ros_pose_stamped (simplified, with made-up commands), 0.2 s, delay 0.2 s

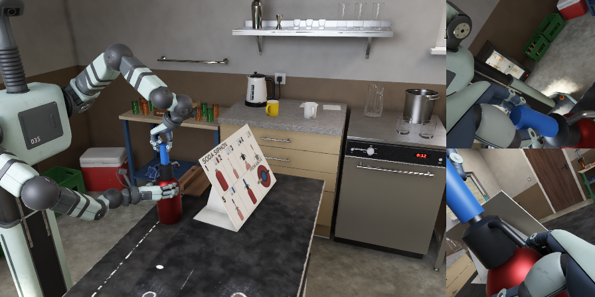R 447 207 158, 0 99 -14, 100 0 0, 75, tips 13 -2 105, 19 82 105, 5 89 105, -10 91 102. L 448 213 299, -1 0 -100, 100 1 -1, 21, tips 12 -21 104, 20 -56 106, 4 -54 105, -9 -37 47. Base. Camera 1128 -721 788, -39 83 -40, 91 42 -2
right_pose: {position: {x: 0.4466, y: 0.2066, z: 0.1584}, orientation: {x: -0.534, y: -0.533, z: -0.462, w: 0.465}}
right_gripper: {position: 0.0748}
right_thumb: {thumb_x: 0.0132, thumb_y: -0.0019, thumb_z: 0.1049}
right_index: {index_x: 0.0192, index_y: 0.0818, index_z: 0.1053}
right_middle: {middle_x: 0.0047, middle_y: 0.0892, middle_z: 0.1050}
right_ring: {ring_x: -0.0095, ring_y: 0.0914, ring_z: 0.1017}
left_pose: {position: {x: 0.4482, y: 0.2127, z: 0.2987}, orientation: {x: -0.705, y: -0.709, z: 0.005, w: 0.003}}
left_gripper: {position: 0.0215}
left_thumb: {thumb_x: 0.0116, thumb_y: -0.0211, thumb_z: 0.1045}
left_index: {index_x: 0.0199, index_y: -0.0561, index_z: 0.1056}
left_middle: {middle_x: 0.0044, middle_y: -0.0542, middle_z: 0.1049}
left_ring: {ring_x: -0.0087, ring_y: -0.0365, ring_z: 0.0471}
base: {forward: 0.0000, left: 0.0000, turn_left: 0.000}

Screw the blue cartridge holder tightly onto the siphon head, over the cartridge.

right_pose: {position: {x: 0.4462, y: 0.2059, z: 0.1536}, orientation: {x: -0.537, y: -0.535, z: -0.459, w: 0.464}}
right_gripper: {position: 0.0599}
right_thumb: {thumb_x: 0.0092, thumb_y: 0.0323, thumb_z: 0.1029}
right_index: {index_x: 0.0165, index_y: 0.0676, index_z: 0.1066}
right_middle: {middle_x: 0.0045, middle_y: 0.0792, middle_z: 0.1059}
right_ring: {ring_x: -0.0085, ring_y: 0.0805, ring_z: 0.1047}
left_pose: {position: {x: 0.4479, y: 0.2154, z: 0.2962}, orientation: {x: -0.937, y: -0.350, z: 0.004, w: 0.002}}
left_gripper: {position: 0.0069}
left_thumb: {thumb_x: 0.0144, thumb_y: -0.0440, thumb_z: 0.0968}
left_index: {index_x: 0.0182, index_y: -0.0431, index_z: 0.1015}
left_middle: {middle_x: 0.0044, middle_y: -0.0439, middle_z: 0.1010}
left_ring: {ring_x: -0.0087, ring_y: -0.0366, ring_z: 0.0471}
base: {forward: -0.0001, left: 0.0002, turn_left: 0.000}
